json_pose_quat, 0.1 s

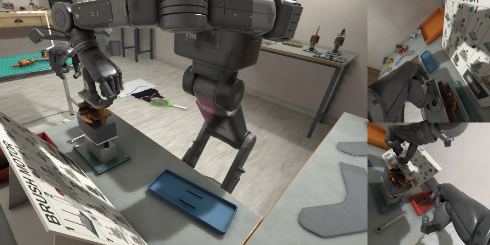R 436 -246 1020, 25 17 -95, 78 54 31, 33, tips 15 13 109, 15 80 110, 7 43 74, -10 40 66, -22 39 59. L 443 -24 1021, -1 0 -100, 10 -100 0, 7, tips 17 -31 107, 18 -63 108, 6 -44 74, -10 -40 66, -21 -39 59. Base. Camera 694 490 1303, -64 -56 -52, -69 72 6
{"right": {"position": [0.436, -0.246, 1.020], "rotation": [0.073, 0.460, 0.874, 0.137], "gripper": 0.033, "thumb": [0.015, 0.013, 0.109], "index": [0.015, 0.080, 0.110], "middle": [0.007, 0.043, 0.074], "ring": [-0.010, 0.040, 0.066], "little": [-0.022, 0.039, 0.059]}, "left": {"position": [0.443, -0.024, 1.021], "rotation": [0.001, 0.999, 0.049, -0.005], "gripper": 0.007, "thumb": [0.017, -0.031, 0.107], "index": [0.018, -0.063, 0.108], "middle": [0.006, -0.044, 0.074], "ring": [-0.010, -0.040, 0.066], "little": [-0.021, -0.039, 0.059]}, "base": [0.000, 0.000, 0.000]}

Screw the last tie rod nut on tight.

{"right": {"gripper": 0.034, "thumb": [0.015, 0.014, 0.109], "ring": [-0.010, 0.040, 0.065], "little": [-0.021, 0.039, 0.059]}, "left": {"gripper": 0.000, "thumb": [0.018, -0.036, 0.107], "index": [0.019, -0.059, 0.108], "middle": [0.006, -0.044, 0.075], "little": [-0.022, -0.039, 0.059]}}
